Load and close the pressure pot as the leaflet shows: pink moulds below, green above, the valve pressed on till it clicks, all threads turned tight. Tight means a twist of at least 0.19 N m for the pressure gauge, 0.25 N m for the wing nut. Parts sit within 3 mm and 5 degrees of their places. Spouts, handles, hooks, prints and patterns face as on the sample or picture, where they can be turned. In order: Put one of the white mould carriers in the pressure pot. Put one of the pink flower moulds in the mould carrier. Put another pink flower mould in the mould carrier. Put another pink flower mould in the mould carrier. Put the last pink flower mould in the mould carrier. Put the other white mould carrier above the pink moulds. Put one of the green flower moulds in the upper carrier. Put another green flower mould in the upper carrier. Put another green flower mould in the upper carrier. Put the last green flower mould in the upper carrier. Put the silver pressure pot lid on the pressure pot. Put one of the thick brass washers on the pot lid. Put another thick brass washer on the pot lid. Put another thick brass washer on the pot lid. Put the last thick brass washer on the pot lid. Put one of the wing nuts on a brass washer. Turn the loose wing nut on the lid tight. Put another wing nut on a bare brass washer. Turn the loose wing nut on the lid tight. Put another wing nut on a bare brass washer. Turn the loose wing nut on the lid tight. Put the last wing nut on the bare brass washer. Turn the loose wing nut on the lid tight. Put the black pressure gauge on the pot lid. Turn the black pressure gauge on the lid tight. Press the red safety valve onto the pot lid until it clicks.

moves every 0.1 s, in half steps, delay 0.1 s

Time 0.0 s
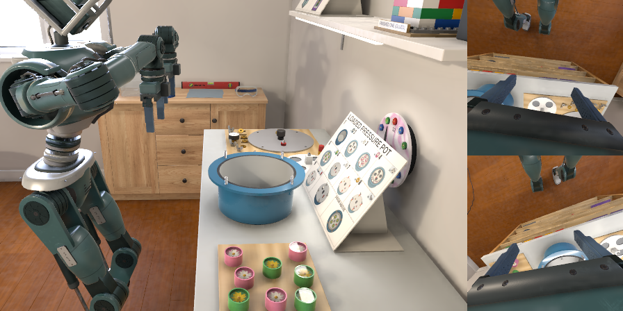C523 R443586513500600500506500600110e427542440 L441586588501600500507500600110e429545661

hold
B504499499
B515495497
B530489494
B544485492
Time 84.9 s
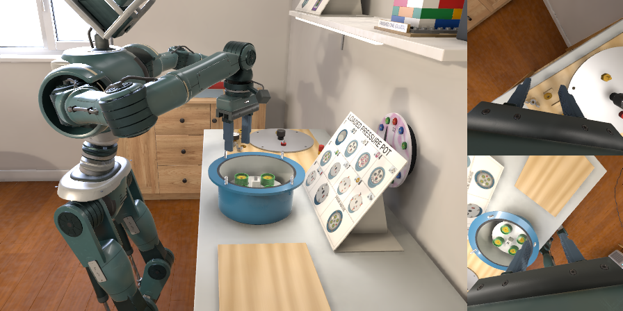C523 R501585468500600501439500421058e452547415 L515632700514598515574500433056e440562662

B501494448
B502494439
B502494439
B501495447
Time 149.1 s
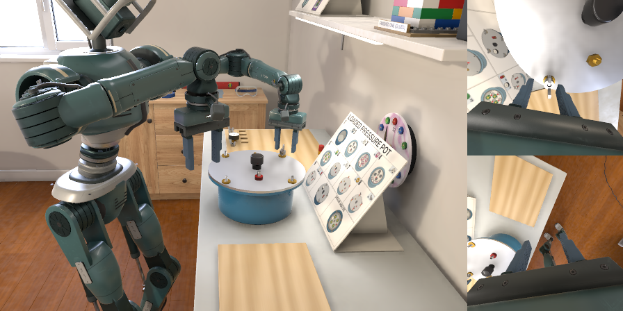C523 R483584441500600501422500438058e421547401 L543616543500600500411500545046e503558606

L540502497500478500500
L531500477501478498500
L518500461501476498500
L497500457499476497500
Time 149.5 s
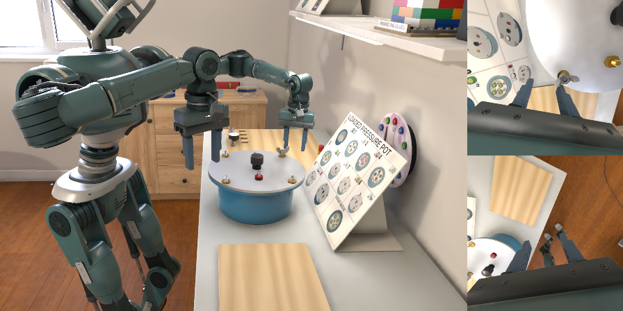C523 R483584441500600501422500438058e421547401 L551616544500600500405500530046e504558602

L480500461498478499500
L466500478498478499500
L460500500500476500500
L462500526500476500500
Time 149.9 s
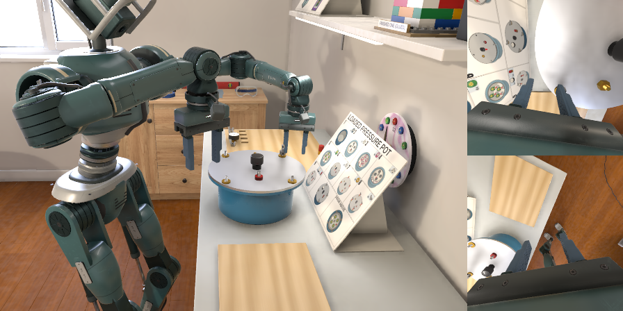C523 R483585441500600501422500438058e421547401 L548616537500600500401500514045e505558598

L471502541499478502500
L491502551499478502500
L509502556502476501500e486492534
L528502542502476501500
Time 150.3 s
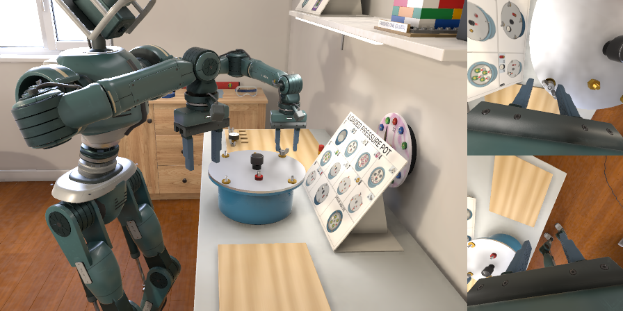C523 R483585441500600501422501438058e421547401 L543616543501600499400501497046e502558607

L538500522502478501500
L538500496500478500500
L534500477501478498500
L517500463501478498500
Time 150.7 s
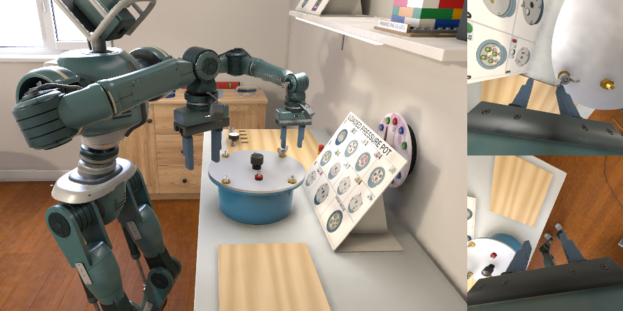C523 R483584441500600501422501438058e421548401 L549616548500600500402500480046e502557607

L501500458501476498500
L480500465500476500500
L465502480498478499500
L457502503498478499500
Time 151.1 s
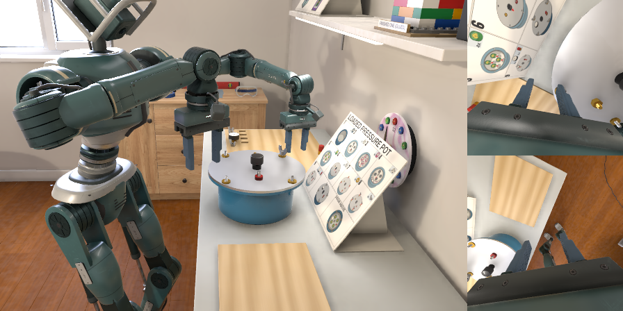C523 R483585441500600501422500438058e421548401 L550617541500600501407500464045e504557600

L453500522499478502500
L464500541499476502500
L482502553501476503500
L505502551502478501500
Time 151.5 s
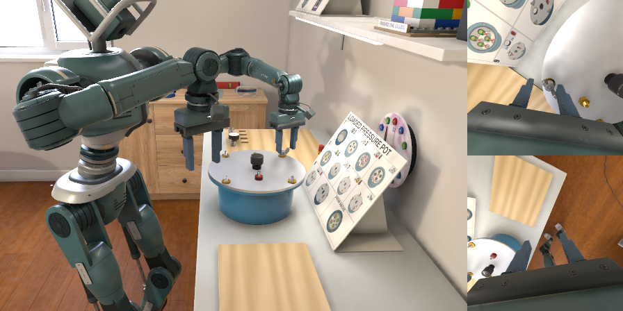C523 R483585440500600501422501438058e421548401 L542617544501600500414501449046e502557608

L524502537500478500500
L537502517500478500500
L542500498500478500500
L534500477501478498500
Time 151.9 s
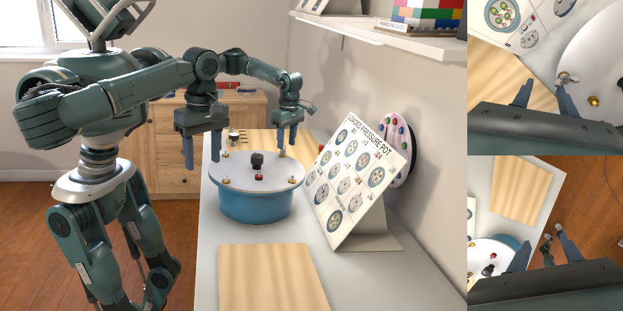C523 R483584441500600501422501438058e421548401 L545617552500600499424500435046e500558612

L521500464501476498500
L500500460500476500500
L478500467500476500500
L460500481500478500500
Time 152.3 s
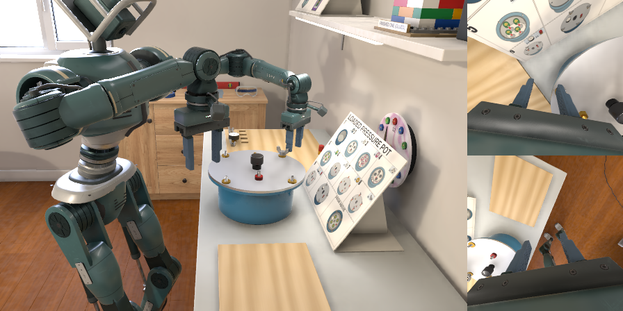C523 R483585441500600501422500438058e421548401 L550617546500600500436500423045e503558605

L450500496498478499500
L450500518500478500500
L457500537499478502500
L480500546499478502500e480494542
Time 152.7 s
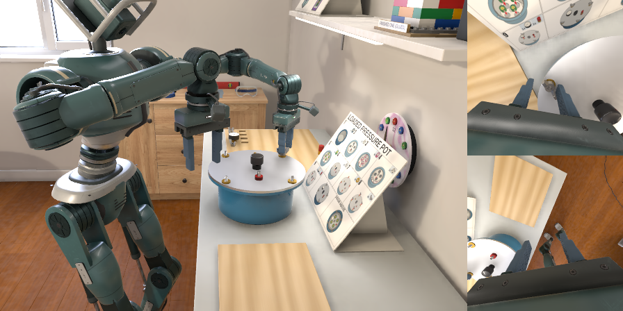C523 R483585441500600501422500438058e421548401 L541617545501600500449500414046e501558609

L502502544500478500500
L523502531502478501500
L537502519502476501500
L542502498500476500500
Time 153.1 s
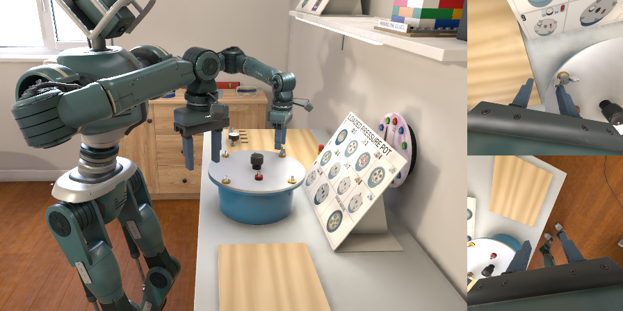C523 R483585441500600501422501438058e421547401 L540617553500600499464500407046e498557615

L537502479501476498500
L520500465501478498500
L497500460500478500500
L475500465500478500500
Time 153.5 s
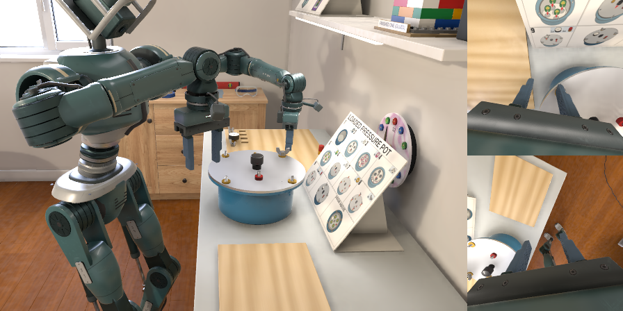C523 R483585441500600501422500438058e421547401 L547617550500600500481500402045e501557610

L458500473498478499500
L447500490498478499500
L446500506499480502500
L475502498501488503500
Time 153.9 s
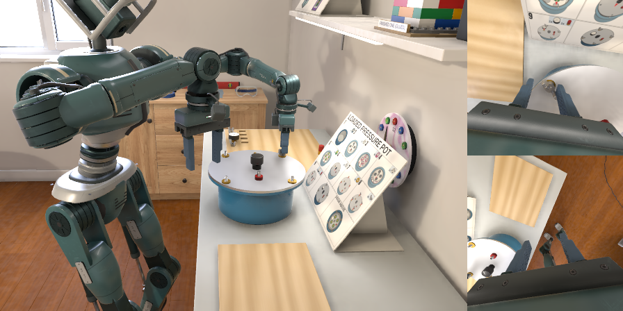C523 R483585441500600501422500438058e421547401 L540617545501600500497500400046e501557610

L509506482
L523514479
L519518489500500500500
L508514498
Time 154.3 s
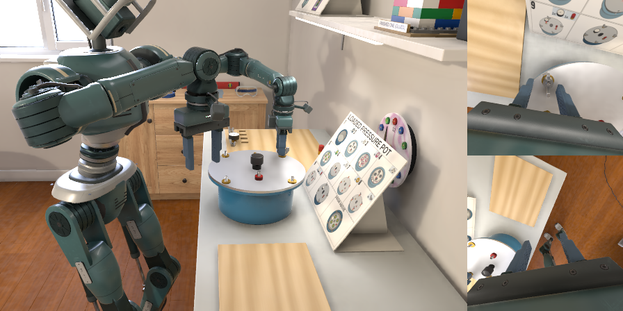C523 R483585441500600501422500438058e421547401 L539619543500600500503500400046e502558608

hold
hold
L501500498500500500460
L500498500500500500460
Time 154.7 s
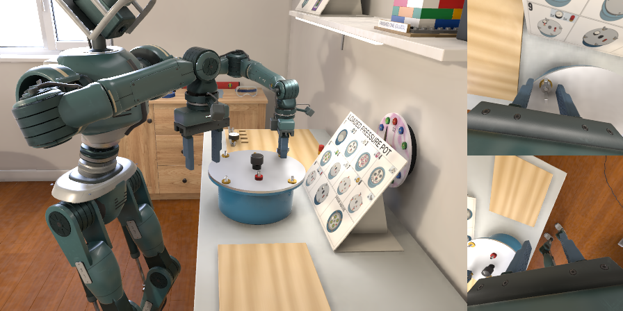C523 R483585441500600501422500438058e421547401 L540621543500600500503500400046e502558607

L500498500500500500460
hold
hold
hold
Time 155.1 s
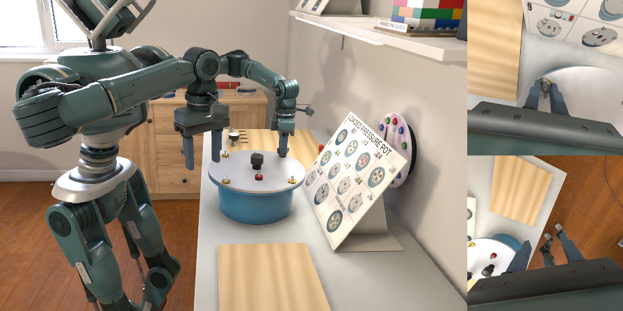C523 R483585441500600501422500438058e421547401 L540620542500600500503500400019e502558607

hold
hold
L502500501500538500500
L502500501500578500500e499496502
L499500502500596500500
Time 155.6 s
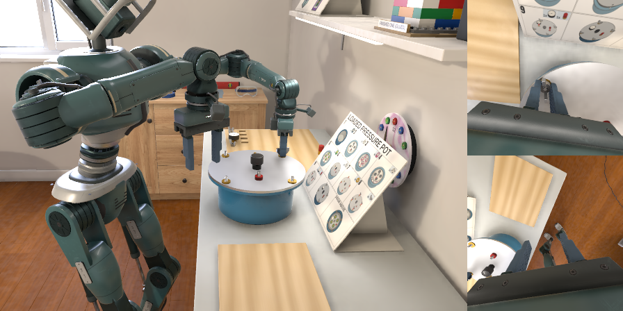C523 R483585441500600501422500438058e421547401 L540620542500600500485500401018e502559607

L499500502500596500500
L499500502500596500500
L499500502500596500500
L499500502500598500500
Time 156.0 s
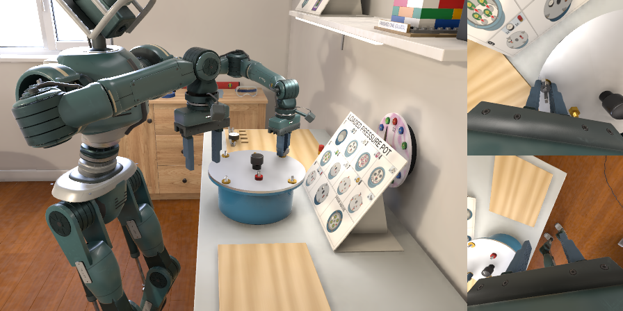C523 R483585441500600501422500438058e421547401 L540620542500600499425500434018e502559607

Re500502500 L499500502502598501500e501496498
L499500502502596501500
L499500502500596500500
L499500502500596500500
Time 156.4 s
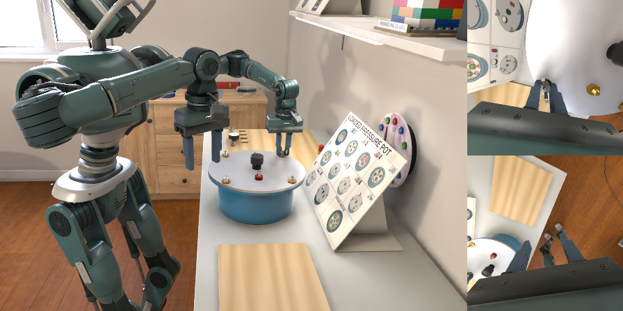C523 R483585441500600501422500438058e421547401 L540620543500600500400500498018e502558607

L499500502500592500500
L499500502502560501500
L500500500502526501500
hold
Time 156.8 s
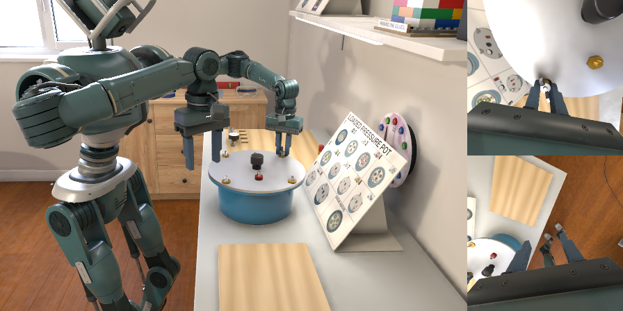C523 R483585441500600501422500438058e421547401 L541620543501600499412501547019e502559607

hold
L499502502502504501515
hold
L500500500
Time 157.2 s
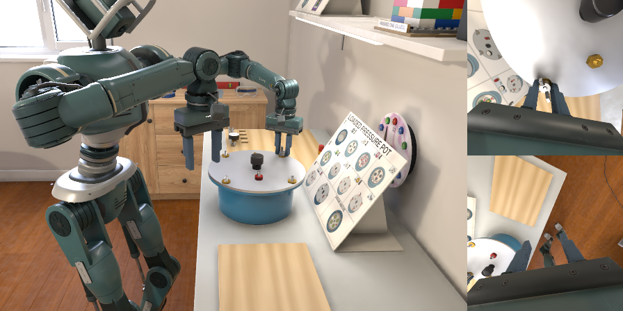C523 R483585441500600501422500438058e421547401 L540621543501600500412501548028e502559607

hold
hold
hold
L500486500
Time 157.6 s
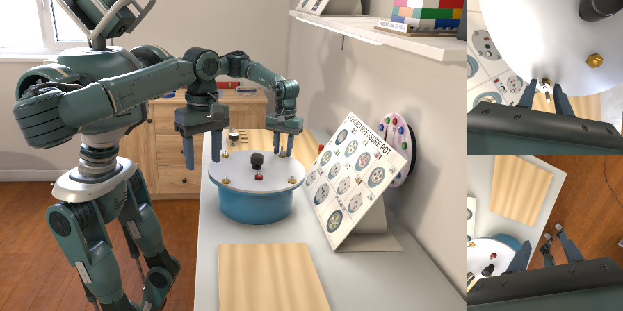C523 R483585441500600501422500438058e421547401 L540620543500600500413500549034e502559607

L499470502
L497454505
L494448517500496500500
L483462544500488500500
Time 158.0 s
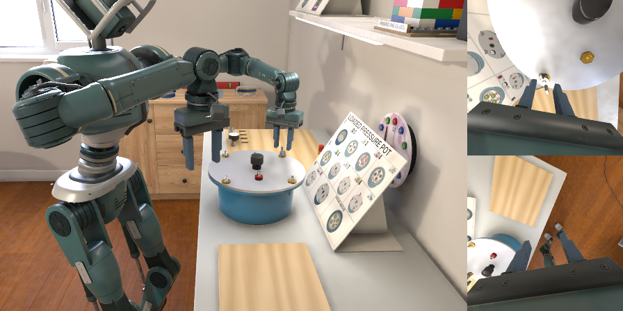C523 R483585441500600501422500438058e421547401 L540613544500600500413500549034e502557608

L471486571500480500500
L462510592499474502500
L461522601499472502500
L459530604500472500500
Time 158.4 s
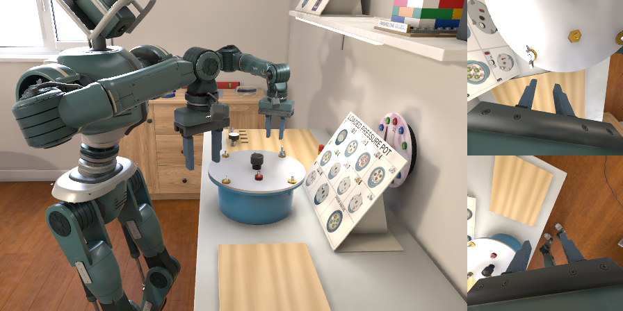C523 R483585441500600501422500438058e421547401 L534612559500600500406500535034e495556620

L457534603500472500500
L457536603500472500500
L460536603502472501500
L460534603501472503500
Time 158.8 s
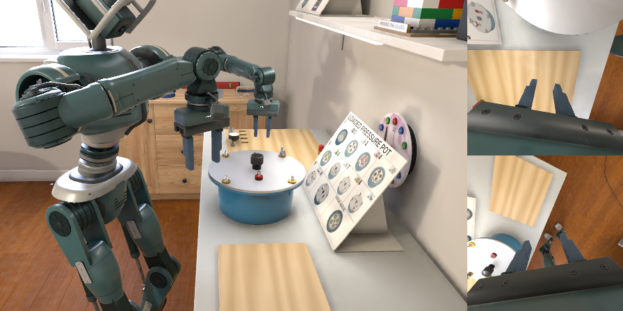C523 R483585441500600501422501438058e421547401 L525619581501600499401501515034e479560638

L458534602499472502500
L458536602500472500500
L459536604502472501500e408508536
Re502502501 L460534603502472501500e411512531
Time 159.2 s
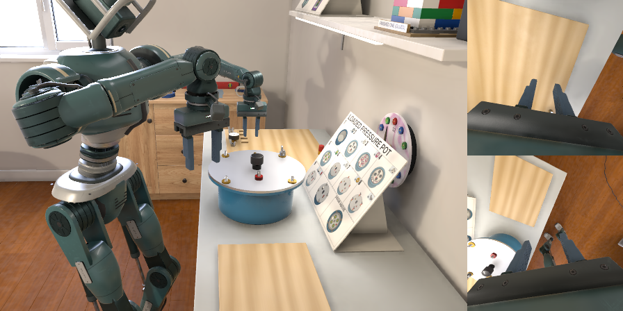C523 R483585441500600501422500438058e421547401 L516626603500600500400500494034e460561649

L460534603500472500500
L460534603500472500500
L458536602500472500500
L463532595500474500500e434500507
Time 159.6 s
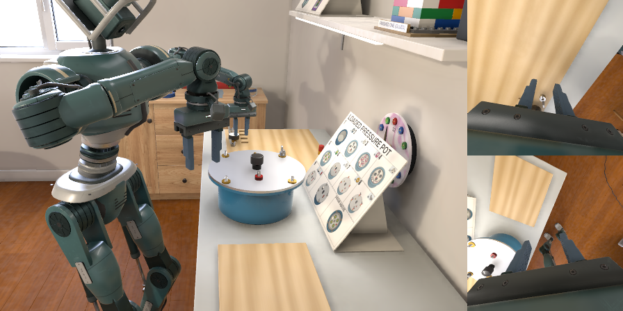C523 R483584441500600501422501438058e421547401 L507634625500600499404500473034e442563654

L465528587502476501500e446504503
L476520563502482501500
L485514538500490500500
L493508519
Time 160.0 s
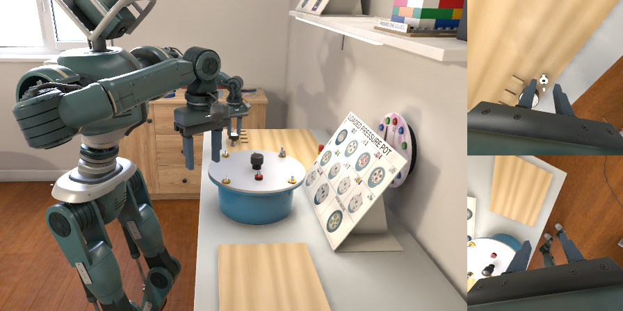C523 R483584441500600501422501438058e421547401 L500639640500600499409500459034e430563655

hold
hold
hold
L501510498503498499500
L500526500
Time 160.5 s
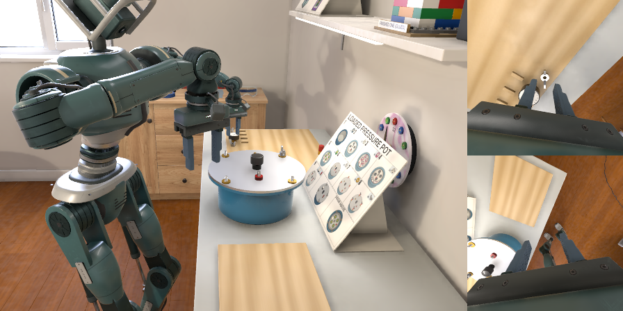C523 R483585441500600501422500438058e421547401 L500640642500600499409500458034e429563655

L500542500
L502550501
L500544500
L499530502e508508498
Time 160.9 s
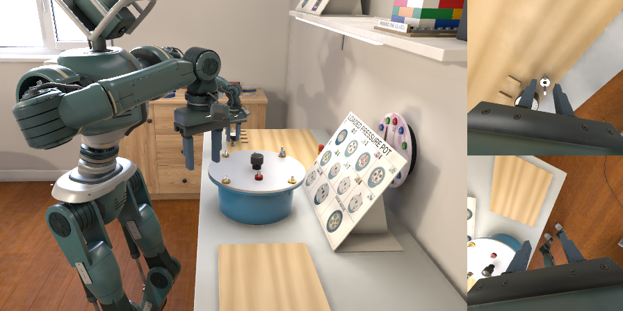C523 R483585441500600501422500438058e421547401 L500648642500600500410500457034e432562655

L500514500e504504500
Le500500500
hold
L500498500500500500466
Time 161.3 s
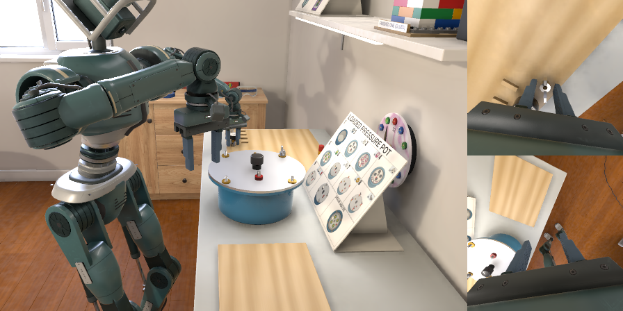C523 R483585441500600501422500438058e421548401 L500652642500600500410500457034e434563655

hold
hold
hold
hold
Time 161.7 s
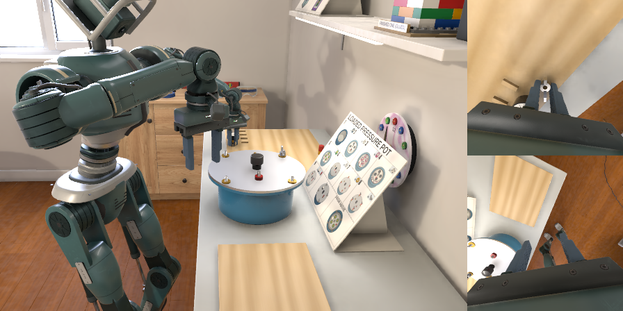C523 R483585441500600501422500438058e421547401 L500652642500600500410500457019e434563655

hold
L501488498
L500472496
L499448483
L498432466
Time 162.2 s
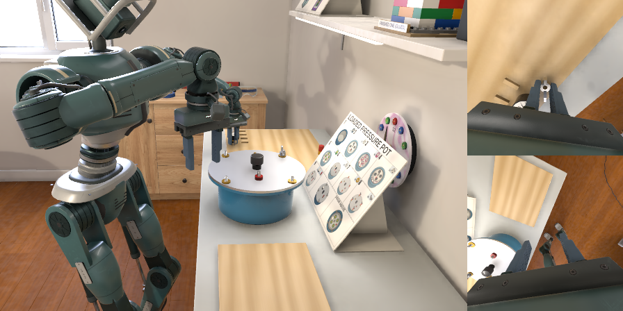C523 R483585441500600501422500438058e421547401 L500649642500600500410500457018e433563655

L498434437500504500500e493500500
L497446412500508500500e507504500
L498458399500510500500e527504498
L496468395500510500500e540502497
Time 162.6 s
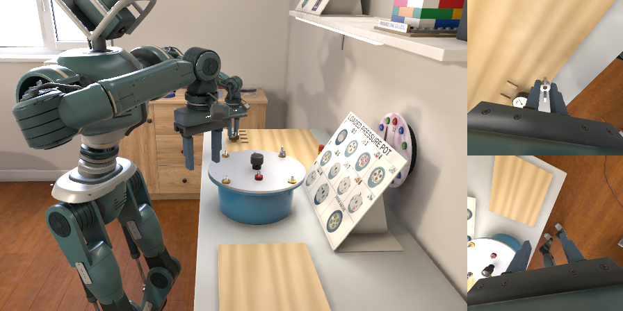C523 R483585441500600501422500438058e421548401 L500636630501600501408501460018e431563655

L495472394499510502500e550502496
L495470394499510502500
L496470392499510502500
L496470392500510500500
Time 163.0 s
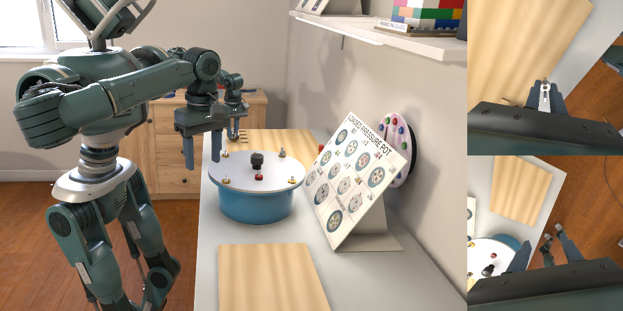C523 R483585441500600501422500438058e421547401 L499629607500600501406500467018e441563654

L495470394500510500500
L495470394498510499500
L496470392497510501500
L496470392499508502500
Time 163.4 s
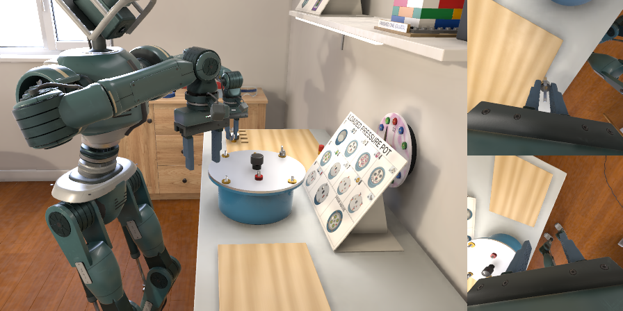C523 R483585441500600501422500438058e421547401 L498623585501600501404501474018e460562649

L496470392500508500500e601484432
L495472394500510500500e598476423
L495472394500510500500
L496474392500510500500
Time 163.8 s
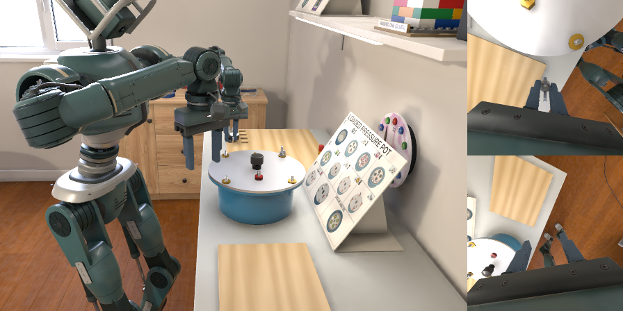C523 R483584441500600501422500438058e421547401 L497616562500600501402501480018e482558635

L496474392497510501500
L496476392497510501500
L496478392498510499500
L495480390500510500500e544478388
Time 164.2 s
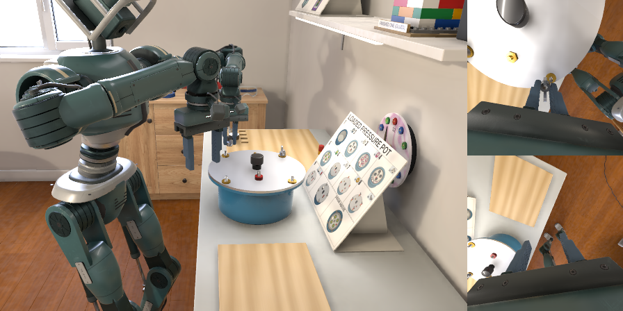C523 R483585441500600501422500438058e421547401 L496611539500600501401500487018e499555614

L495480390500508500500e533478386
L496482392498508499500e522482388
L496482392498510499500
L496482395498510499500
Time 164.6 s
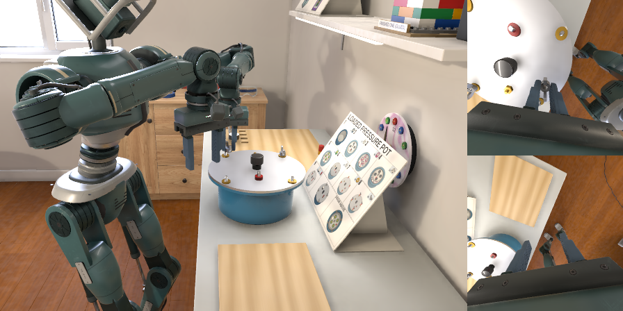C523 R483584441500600501422500438058e421547401 L496607516500600501400500494018e506551590

L496486407498510499500
L496492426498508499500
L498504456
L501514479
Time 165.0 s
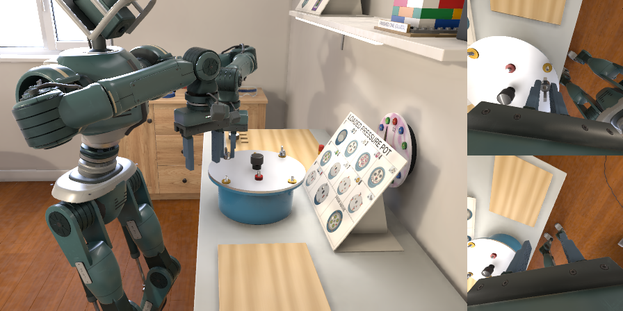C523 R483585441500600501422500438058e421547401 L495604496500600501400500501018e507549570

L502512494
hold
hold
L500500500
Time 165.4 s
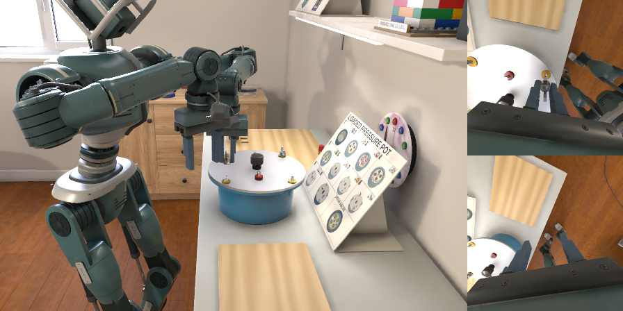C523 R483585441500600501422500438058e421547401 L495606494500600500400500501018e507550567

L500502500
L499514502
L498528503
L498542503499500502500
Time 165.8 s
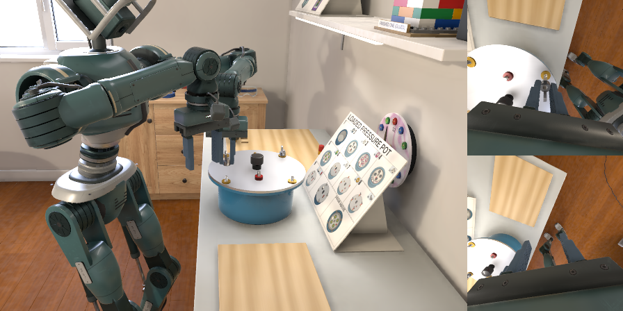C523 R483585441500600501422500438058e421547401 L495608494500600500400500501018e507551567

L499546502
L499538502
L500526500
L500520500
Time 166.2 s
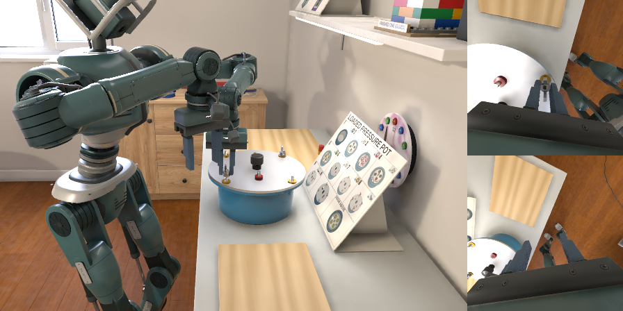C523 R483585441500600501422500438058e421547401 L494616494500600500400500501018e507555568

L500518500
L500512500
hold
hold
L500506500500524500500
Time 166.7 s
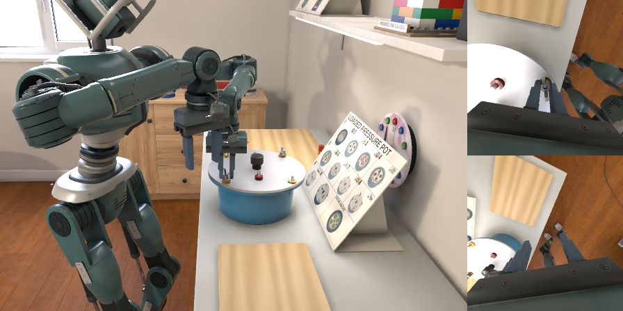C523 R483584441500600501422500438058e421547401 L495618494500600500400500501018e508557568

L500506500500548500500
L500506500500558500500
L499506502500558500500
L497506501500558500500
